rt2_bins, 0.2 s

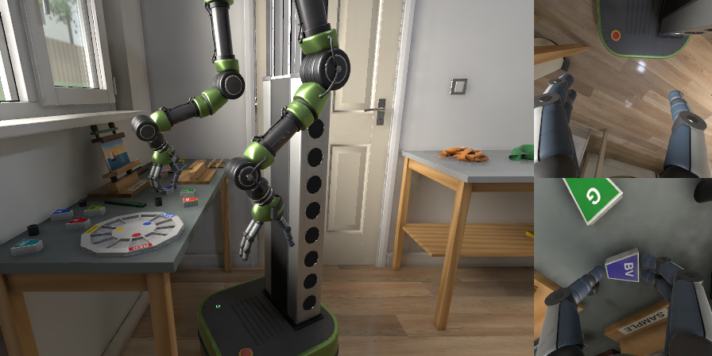R 287 -247 767, 2 1 -100, 89 46 2, 51, tips 0 -35 146, 12 33 147, -12 33 147. L 111 219 684, 0 0 -100, -100 5 0, 126, tips 0 75 145, 12 -74 147, -12 -74 147. Base. Camera 477 864 1089, -47 -84 -26, -87 49 -1

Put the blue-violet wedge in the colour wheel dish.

0 128 128 127 128 128 128 171 128 132 128 128 126 128 128 126 128 128 128 128 128 128 128 0 128 128 128 128 128 128 128 128 128 128 128 128
